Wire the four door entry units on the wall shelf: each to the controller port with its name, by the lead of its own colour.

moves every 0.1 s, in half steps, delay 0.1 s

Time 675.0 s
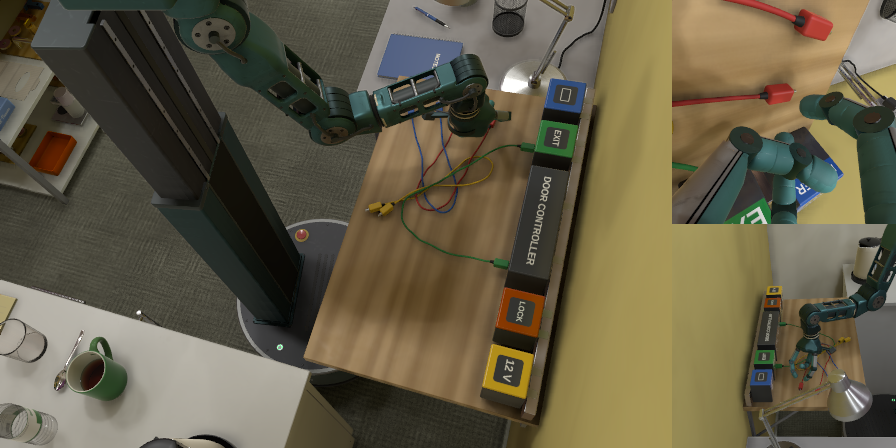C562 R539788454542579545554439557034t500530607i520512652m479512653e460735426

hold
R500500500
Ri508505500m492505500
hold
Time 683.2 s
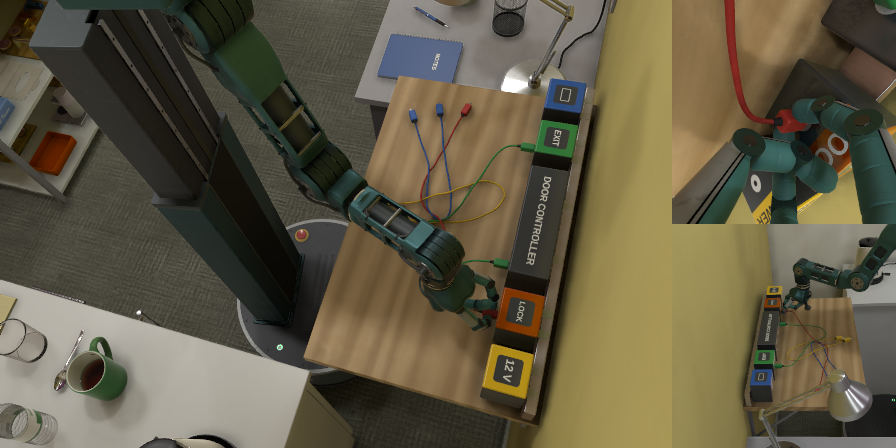C562 R525788343557579479574439472023t500530607i514508651m488507650e457732395

R504498497
R502498500
R500500500
hold
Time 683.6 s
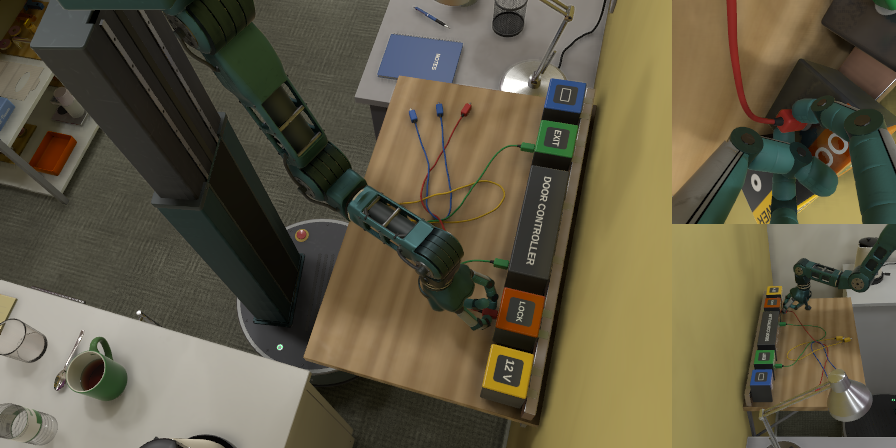C562 R525788343558579479574438472023t500529604i514508652m488507651e456733395

R500498498
hold
hold
Rt500501502i505503500m494503500
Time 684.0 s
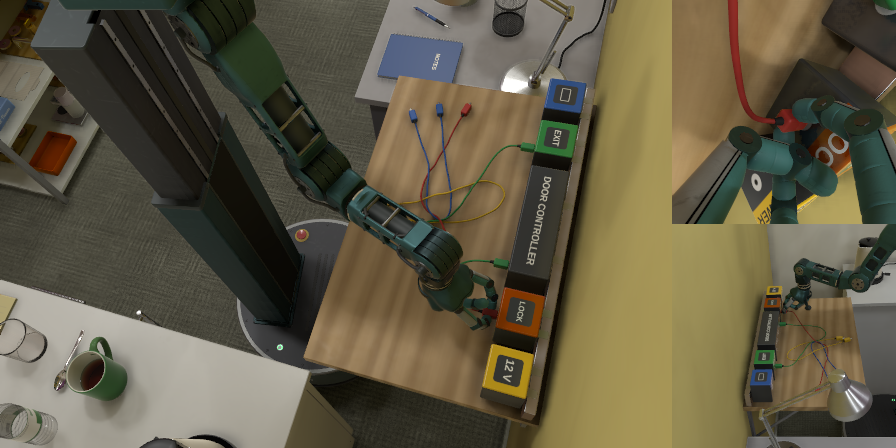C562 R525788343558579479574438473023t500529604i515508652m488507651e456733395

Rt500500499i506504499m494504499
Ri506504499m494504499
Rt500500499i506504499m494504499
Ri509505501m491505501
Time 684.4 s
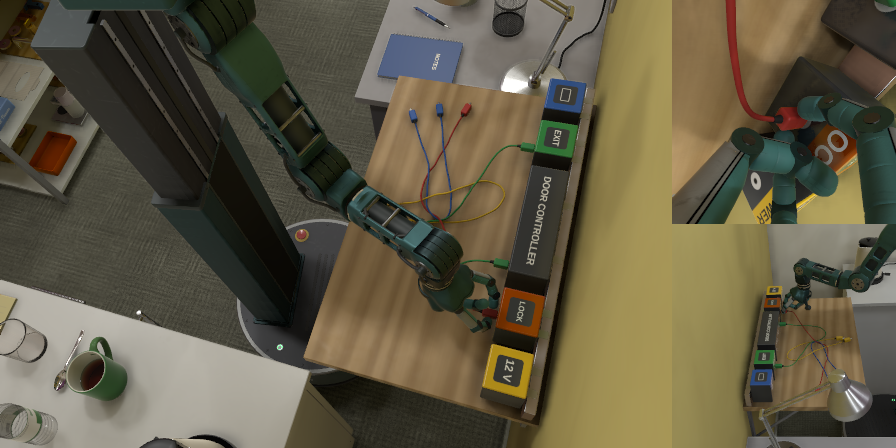C562 R525788343558579479574438473032t500529604i520512651m482510650e456733395

Rt500500501m490506502
Rt500500501m492504502
R500500502t500500502i502501501m496502502
R500500502i502501501
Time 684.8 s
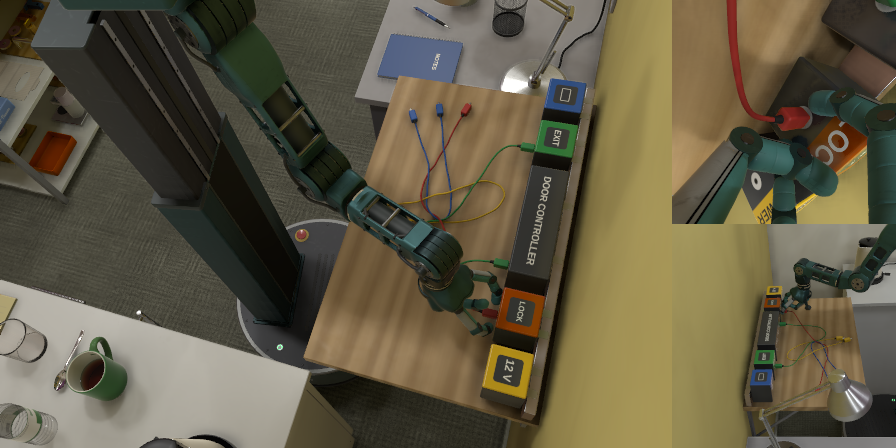C562 R525788343558579479574438472046t500529605i528516652m472516652e456733395

Ri502501501
Ri503502502
hold
R500498500
R496486503498508500500i504502501
R491472508498516498500i503502500
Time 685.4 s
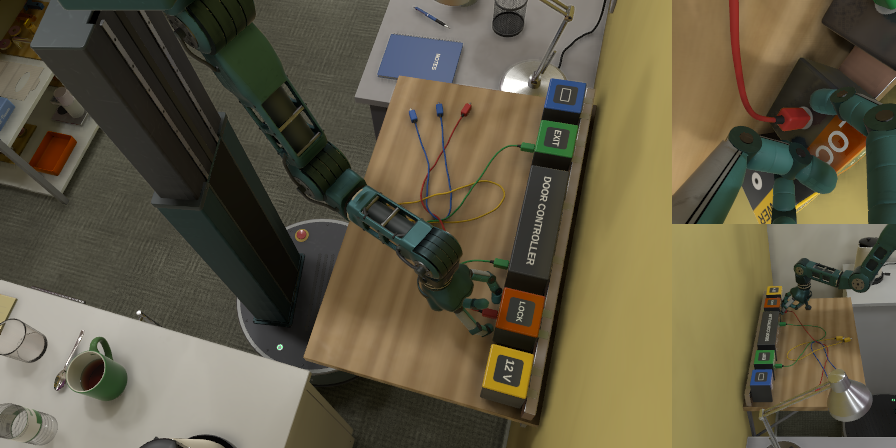C562 R524788343558579478574438472047t500529606i529517654m472516652e455733396

R489468514499526496500i502501498
R485472519500534498500i499500498
R482474524500536498500i498499499
R481478526500538498500
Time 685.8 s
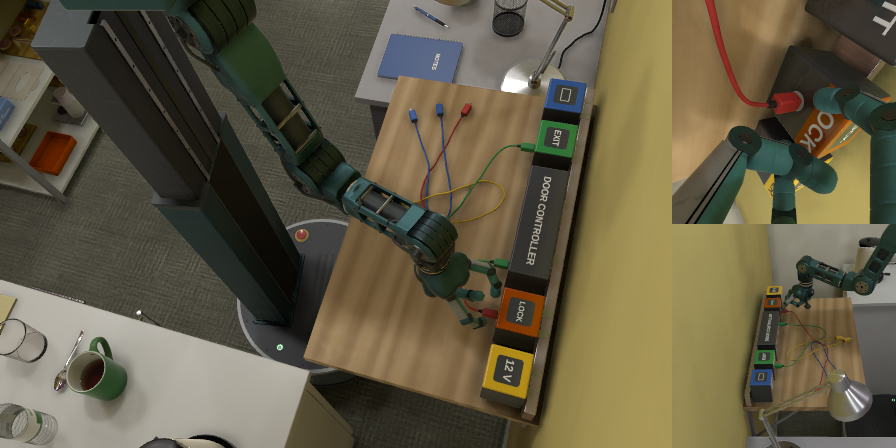C562 R521781346553577466565437458048t500529606i530518652m472516652e452736401

R480482531499538496500
R478484535499538496500
R478486541499538496500
R478488545502538498500
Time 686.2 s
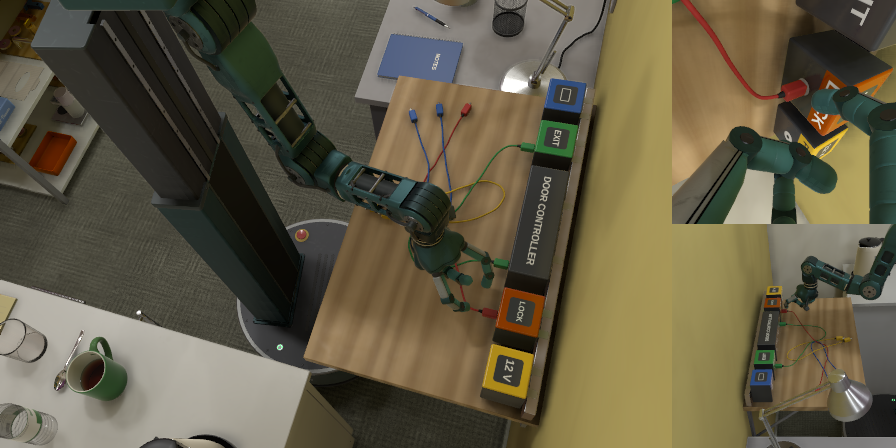C562 R517777353543576451549435442047t500529606i529517652m472516652e447738408

R480492545501538496500
R481494547499538496500
R479496549502538498500
R479496549502538498500
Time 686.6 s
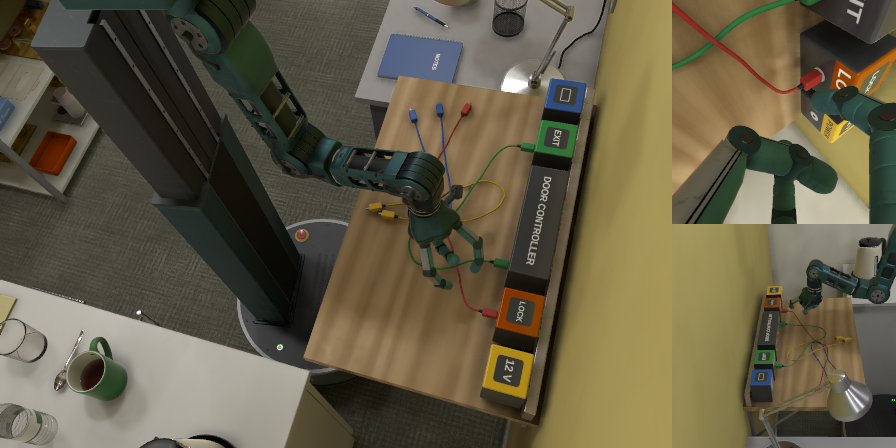C562 R512775362530575441529434431047t500529606i529517652m472516652e443740413

R482496551502538498500
R482498551502538498500
R482500551502538498500
R481500549504538497500
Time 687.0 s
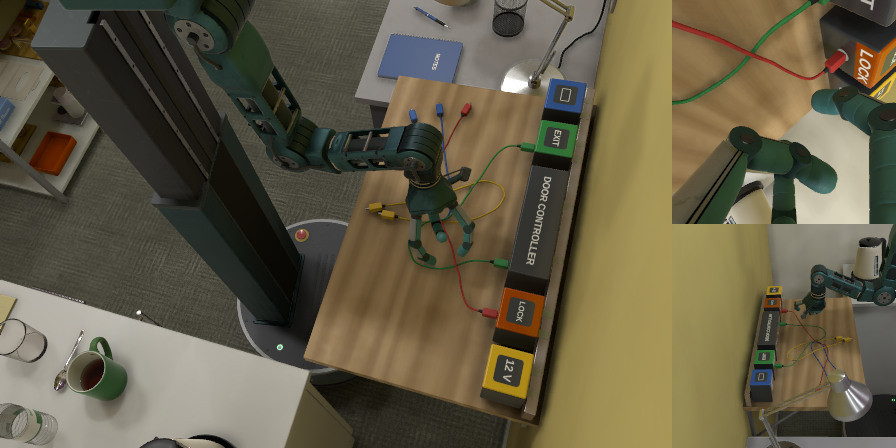C562 R507775373513575435508434425047t500529606i529517652m472516652e441740417

R481500549504538497500
R483500546504538499500
R485502546504538501500
R484502544504538501500
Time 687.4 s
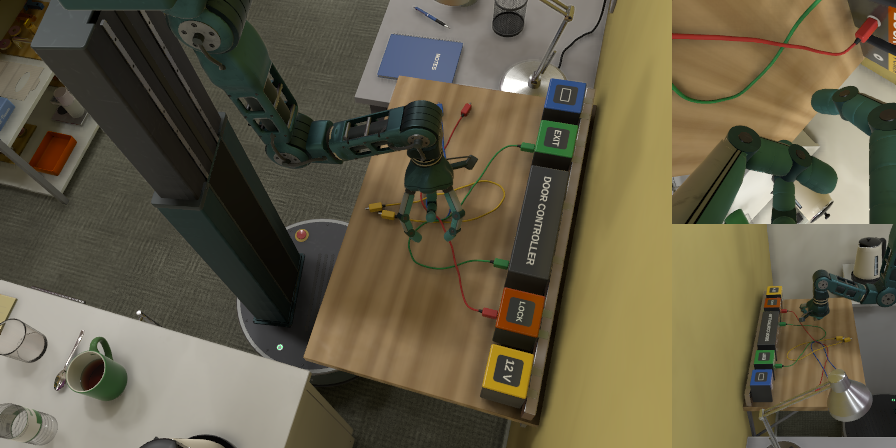C562 R503775384496576436485436425047t500529606i529517652m472516652e441740418

R486504542504538501500
R487504537504538501500
R489504535504538501500
R490504533502538502500
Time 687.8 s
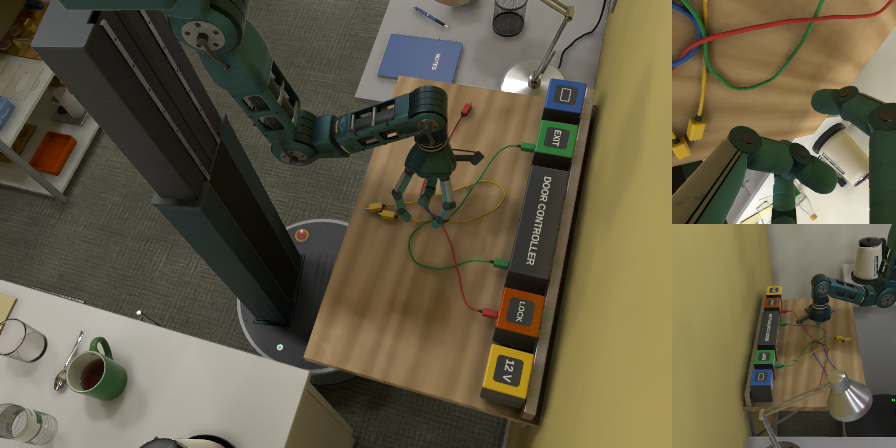C562 R499775392478578442465438430047t500529606i529517652m472516652e444740419

R491506528502538502500
R491506524504536501500
R491508524505534503500
R492508522503528505500
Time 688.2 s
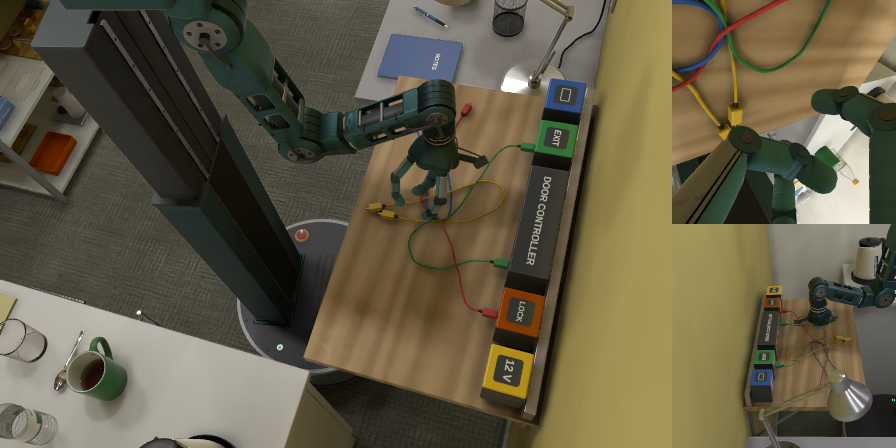C562 R497777399462579452448439440047t500529606i529517652m472516652e447739419

R496506513503516504500
R499502504
hold
hold
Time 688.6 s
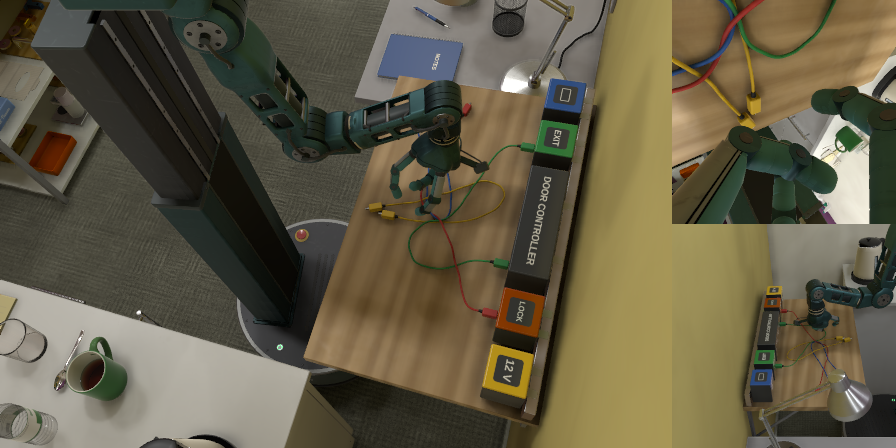C562 R496778401456579457444438445047t500529606i529517652m472516652e448739419

Ri492495500m508495500
Ri493496501
Ri492496501m508495500
Ri495497500
hold
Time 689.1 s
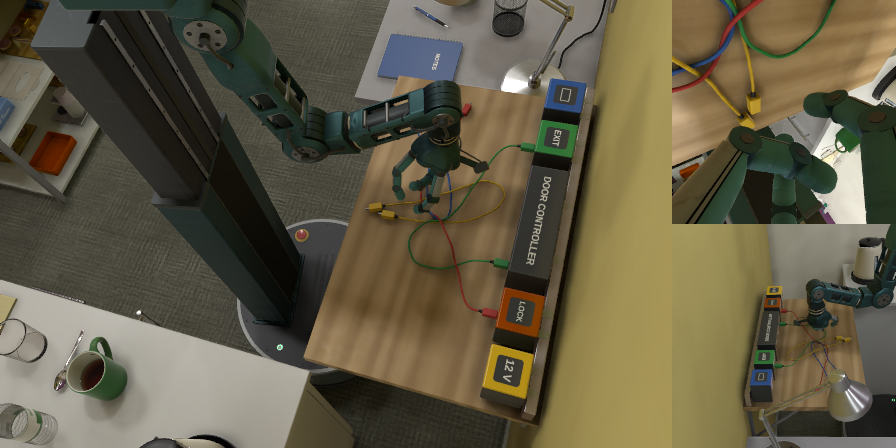C562 R496778401456579457444438445035t500529606i522513653m480512653e448739419

hold
hold
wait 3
R498502500500516500500
R494506499500530500500
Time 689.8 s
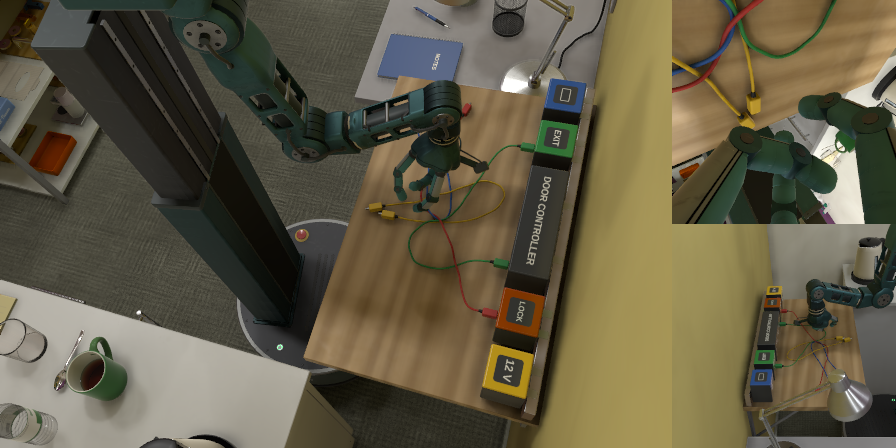C562 R496778401455579458443438446032t500529606i519511653m481511653e448739419

R493508497500534500500
R491510498500536500500
R489510498500536500500
R485512499502536500500
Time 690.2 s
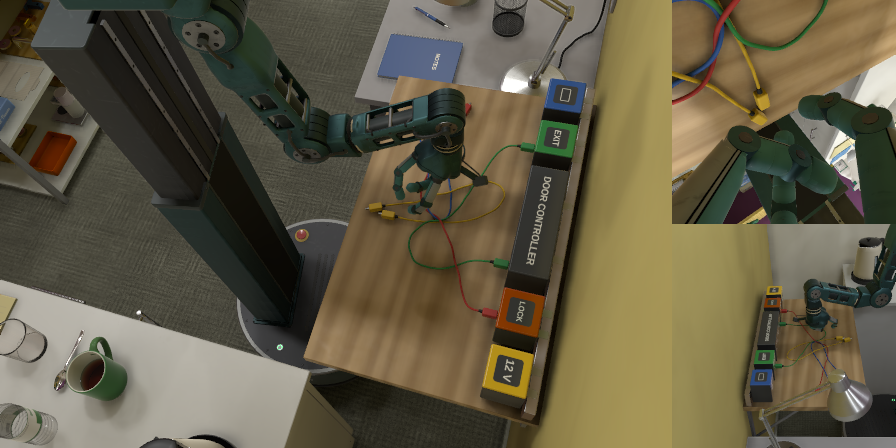C562 R494780401446579471431438462032t500529606i519511653m481511653e449739418

R484514499502536500500
R484516499500536500500
R484516499500536500500
R484518499500536500500
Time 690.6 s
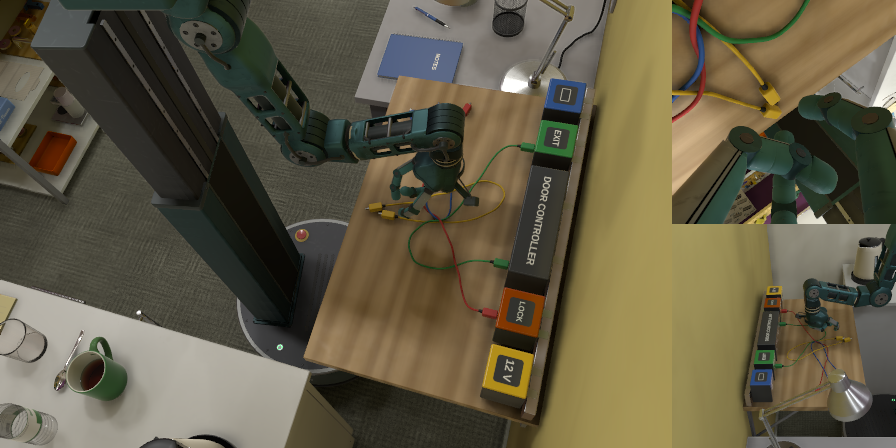C562 R490783402440579487423439482032t500529606i519511653m481511653e447739417

R484518499500536500500
R484522499500534500500
R482536500500526500500
R480550504500516500500
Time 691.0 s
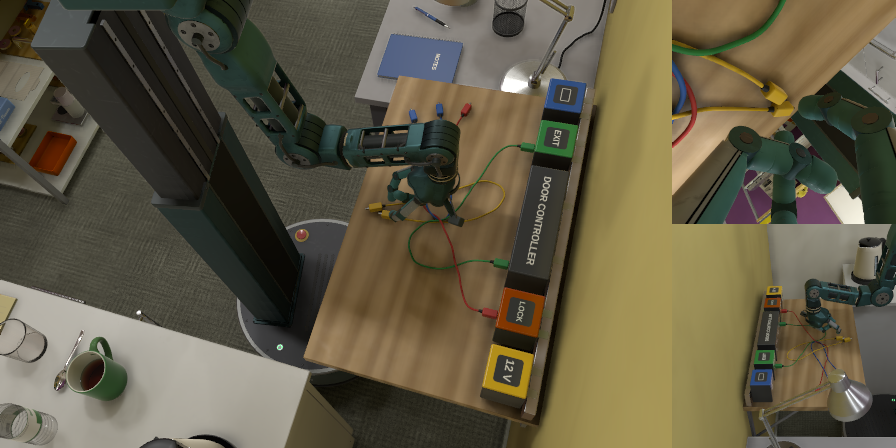C562 R487787402439579503421439502032t500529606i519511653m481511653e444740416

R486550503
R492540502
R498522500
hold
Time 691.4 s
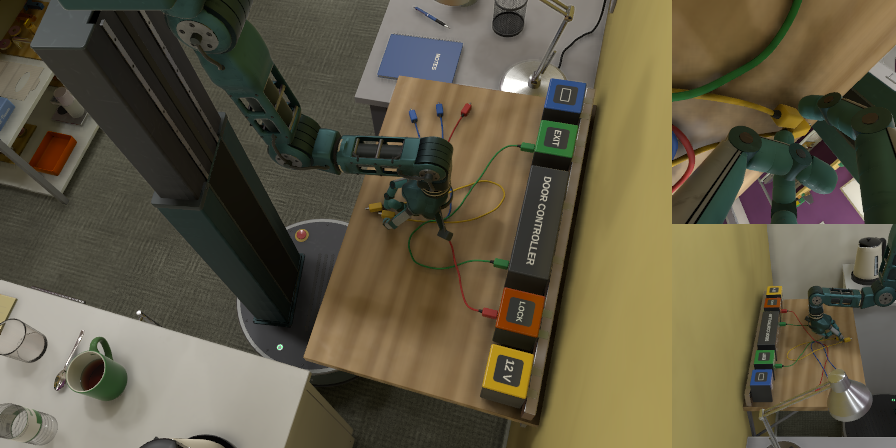C562 R484797403438579506422438506032t500529606i519511653m481511653e442740417

hold
hold
Ri493496500m507496500
Ri489493496m512493495
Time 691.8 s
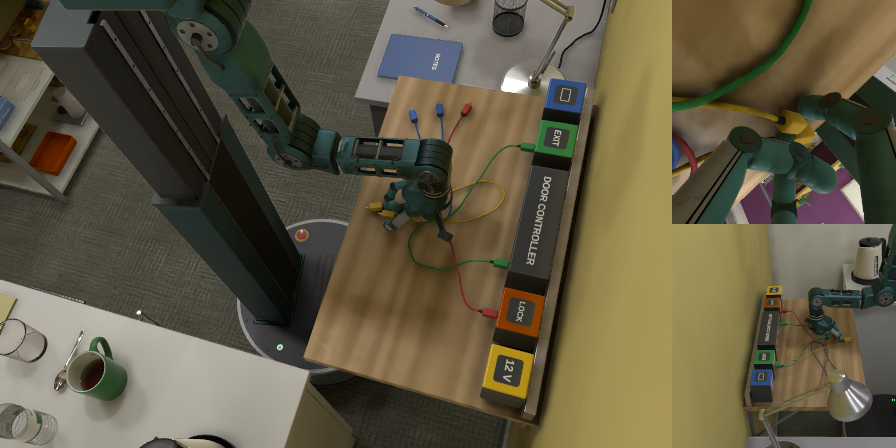C562 R484797403439579506421438505032t500529606i519511653m481511653e442740417

Ri488493495m512493494
Ri486492492m514492492
Rm513492492
hold
